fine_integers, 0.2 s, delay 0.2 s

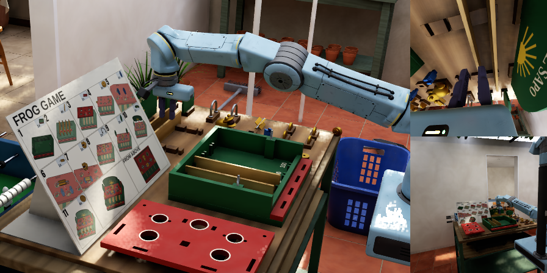R 775 37 87, 0 0 -100, 100 1 0, 18. Camera 147 1438 730, 31 -85 -42, -93 -36 5
77547,3711,8662,-22098,-22292,8,1800

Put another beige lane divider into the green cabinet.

77766,3638,8222,-22265,-22122,-44,1800
